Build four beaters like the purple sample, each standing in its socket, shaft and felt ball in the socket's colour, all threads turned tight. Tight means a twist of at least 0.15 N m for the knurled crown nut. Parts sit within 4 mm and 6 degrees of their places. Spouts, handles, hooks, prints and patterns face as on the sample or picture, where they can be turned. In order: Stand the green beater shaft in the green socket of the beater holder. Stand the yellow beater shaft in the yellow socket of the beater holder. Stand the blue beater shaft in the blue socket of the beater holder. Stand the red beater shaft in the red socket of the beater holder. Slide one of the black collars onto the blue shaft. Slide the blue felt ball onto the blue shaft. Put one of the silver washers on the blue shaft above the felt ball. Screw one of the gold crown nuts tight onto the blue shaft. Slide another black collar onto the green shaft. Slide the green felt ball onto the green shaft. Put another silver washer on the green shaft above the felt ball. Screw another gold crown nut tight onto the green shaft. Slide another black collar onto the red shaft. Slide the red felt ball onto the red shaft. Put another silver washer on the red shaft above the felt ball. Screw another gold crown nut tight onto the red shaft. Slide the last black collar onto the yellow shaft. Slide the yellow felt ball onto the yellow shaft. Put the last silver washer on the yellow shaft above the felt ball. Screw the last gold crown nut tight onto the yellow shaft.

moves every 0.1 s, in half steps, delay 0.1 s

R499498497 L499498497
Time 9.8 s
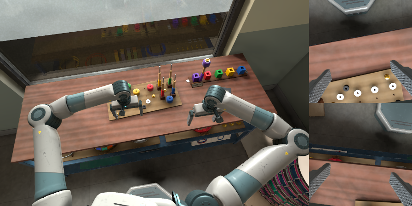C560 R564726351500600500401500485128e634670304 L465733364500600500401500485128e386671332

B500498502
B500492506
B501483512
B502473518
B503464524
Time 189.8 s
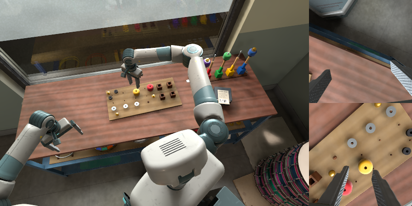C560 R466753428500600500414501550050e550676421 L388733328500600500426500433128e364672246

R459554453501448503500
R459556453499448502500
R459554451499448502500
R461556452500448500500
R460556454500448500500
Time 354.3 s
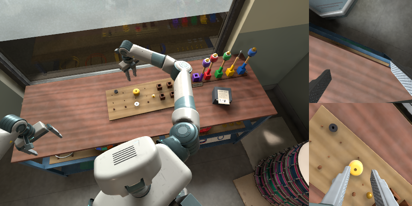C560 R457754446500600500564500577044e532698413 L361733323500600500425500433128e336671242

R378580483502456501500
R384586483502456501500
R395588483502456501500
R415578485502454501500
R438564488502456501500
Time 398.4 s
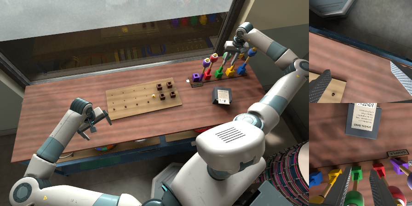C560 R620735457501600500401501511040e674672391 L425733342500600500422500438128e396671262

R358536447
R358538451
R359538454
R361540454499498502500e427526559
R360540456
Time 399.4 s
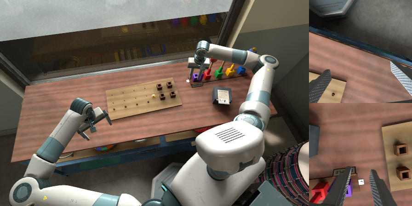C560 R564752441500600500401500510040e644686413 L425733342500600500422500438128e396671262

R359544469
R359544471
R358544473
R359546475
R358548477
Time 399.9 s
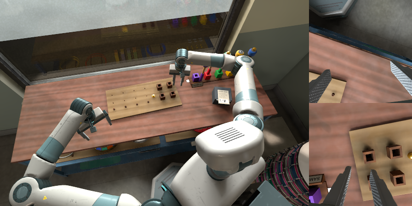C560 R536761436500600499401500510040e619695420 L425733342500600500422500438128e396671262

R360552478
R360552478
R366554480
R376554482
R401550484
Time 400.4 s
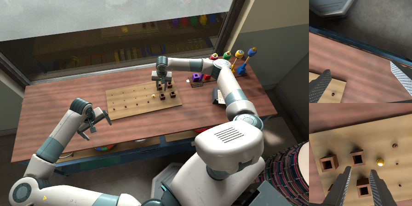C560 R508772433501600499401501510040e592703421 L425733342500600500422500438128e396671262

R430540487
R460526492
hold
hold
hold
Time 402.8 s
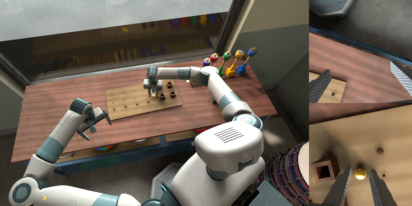C560 R499790432500600500401500510040e582712417 L425733342500600500422500438128e396671262

hold
R503498499500498500460
hold
hold
hold
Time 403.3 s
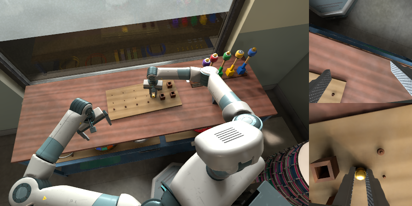C560 R499790432500600500400500509023e582712417 L425733342500600500422500438128e396671262

R501498498
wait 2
R503474499
R507450499
R523414496
R545392495
R574384493
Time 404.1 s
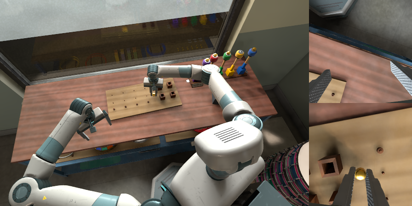C560 R501780431500600500400500509023e586707419 L425733342500600500422500438128e396671262

R597388494
R616402497
R626412499
R632420504
R636426505
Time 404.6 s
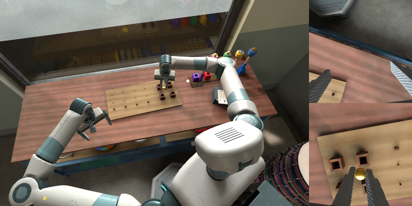C560 R522760431499600500400499509023e608697422 L425733342500600500422500438128e396671262

R638432511
R641438514
R641442519
R642444523
R641448525
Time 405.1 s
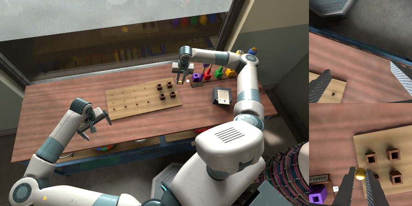C560 R550748434500600500400500509023e633688417 L425733342500600500422500438128e396671262

R640448529
R640452533
R640452537
R639456541
R640458544
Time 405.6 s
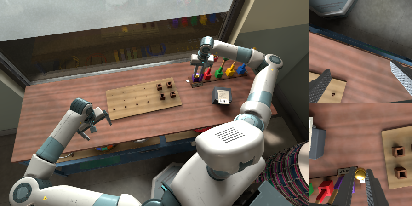C560 R578739441500600500400500509023e655680407 L425733342500600500422500438128e396671262

R638458547
R637460551
R635462555
R634464559
R632464562
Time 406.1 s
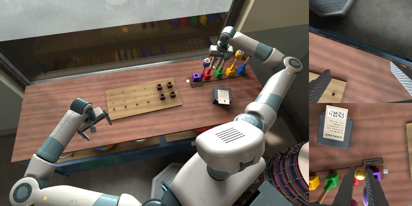C560 R605732452499600499400499509023e669674397 L425733342500600500422500438128e396671262

R631466566
R629468572
R627472575
R626476579
R621480584
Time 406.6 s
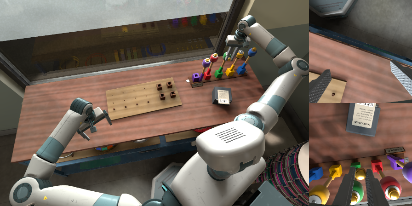C560 R630726467499600499400499509023e672673394 L425733342500600500422500438128e396671262

R614484585
R606490584
R584498571
R561504553
R535506531
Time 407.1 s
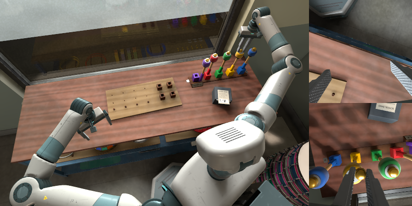C560 R651725483499600499400499509023e664674400 L425733342500600500422500438128e396671262

hold
hold
hold
hold
hold
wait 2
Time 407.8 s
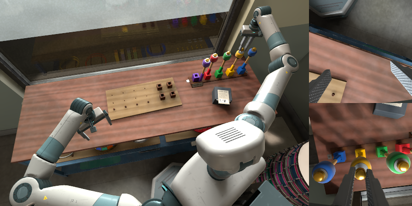C560 R652726485500600500400500509023e663675401 L425733342500600500422500438128e396671262

R497496497
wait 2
R497498497500488500500
R498502495500480500500
R498506495500480500500
R500508496
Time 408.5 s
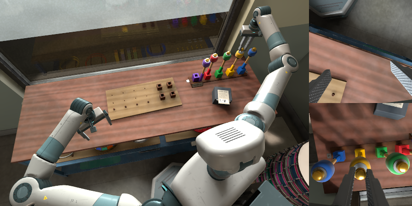C560 R652726485500600500400500503023e663675401 L425733342500600500422500438128e396671262

R500510496
R500510496
hold
R499508497
Re499492502
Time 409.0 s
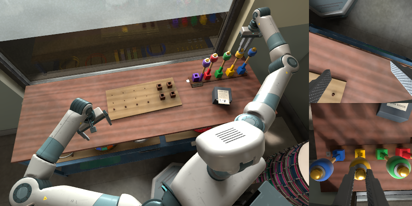C560 R652727484500600500400500500023e663675401 L425733342500600500422500438128e396671262

hold
hold
hold
hold
hold
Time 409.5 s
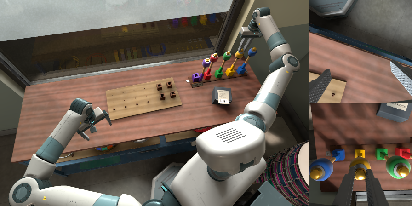C560 R652727484500600500400500500023e663674401 L425733342500600500422500438128e396671262

R501496498
R501488498
R501486498
hold
hold
hold
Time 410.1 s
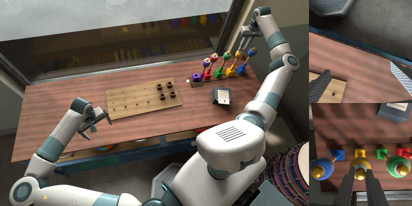C560 R652726485500600499400500500023e663673401 L425733342500600500422500438128e396671262

hold
hold
R501498498
R503498497
R503500497
R503502497
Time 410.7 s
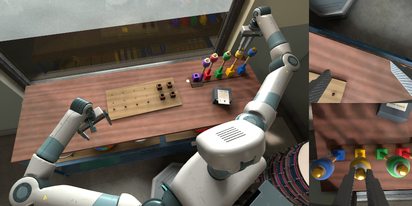C560 R652726485500600499400500500023e663673401 L425733342500600500422500438128e396671262

R502506496
R499508497
R499508497
R499508497
hold
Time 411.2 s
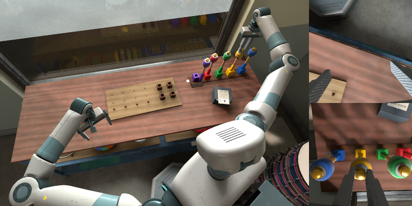C560 R652728485500600500400500500023e663674401 L425733342500600500422500438128e396671262

R500502496
hold
hold
hold
R499500497500546500500
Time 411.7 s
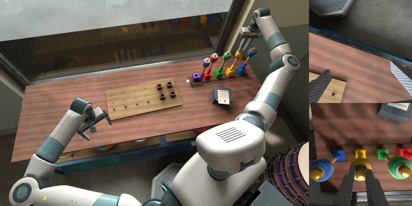C560 R652728485500600500400500500023e663674401 L425733342500600500422500438128e396671262

R499500497500592500500
R500500496500630500500
R500500496500646500500
R500500496500652500500
R499500497500654500500
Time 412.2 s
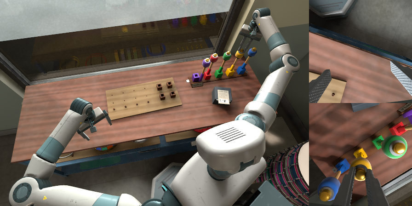C560 R652728485500600500428500569023e663674401 L425733342500600500422500438128e396671262

R499500497500654500500
R499500497500654500500
R500500496500654500500
R500500496500654500500
R500500496500654500500
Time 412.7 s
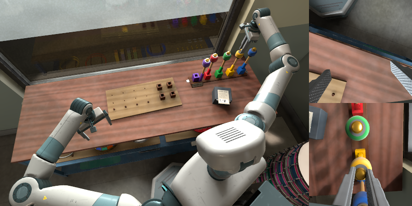C560 R652728485500600500524500597023e663675401 L425733342500600500422500438128e396671262

R499500497500654500500
R499500497500654500500
R499500497500654500500
R499500497500654500500
R499500497500654500500
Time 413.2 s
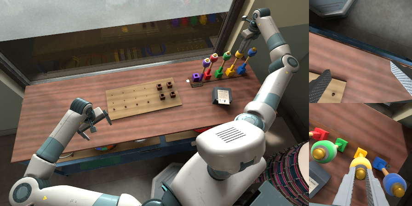C560 R652728485500600500596500529023e663675401 L425733342500600500422500438128e396671262

R500500496500652500500
R500500496500652500500
R499500497500654500500
R499500497500654500500
R499500497500654500500
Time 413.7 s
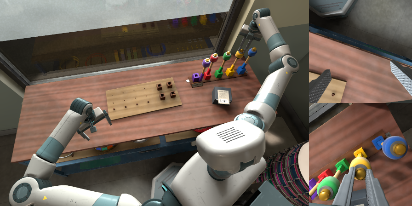C560 R652728485500600500573500432023e663676401 L425733342500600500422500438128e396671262

R497500497500654500500
R497500497500654500500e498494504
R497500497500654500500
R499500497500654500500
R499500497500654500500
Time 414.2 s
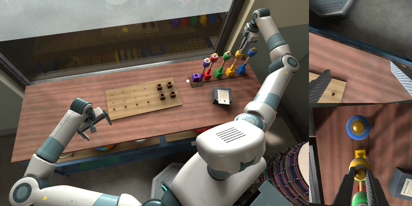C560 R652728484500600500478500402023e663675401 L425733342500600500422500438128e396671262

R499500497500652500500
R499500497500646500500
R499500497502610501500
R499500497502570501510
R499500497500532500508
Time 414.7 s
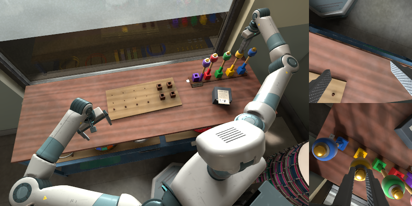C560 R652729485500600500411500454031e663675401 L425733342500600500422500438128e396671262

hold
R500498496500504500500
hold
R500496496
hold
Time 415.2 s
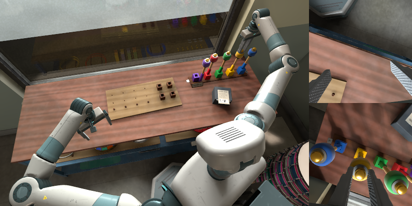C560 R652729485500600500409500459031e664675401 L425733342500600500422500438128e396671262

hold
R499498497500454500500
R500496496500406500500
R500496496500368500500
R500496496500354500500
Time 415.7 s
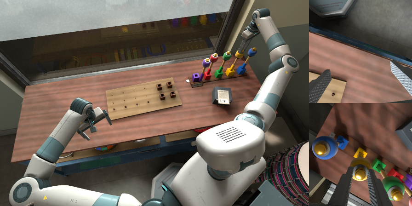C560 R652729485500600500430500429031e663675401 L425733342500600500422500438128e396671262

R499496497500350500500
R499498497500348500500
R499498497500346500500
R499498497500346500500
R500496496502346501500
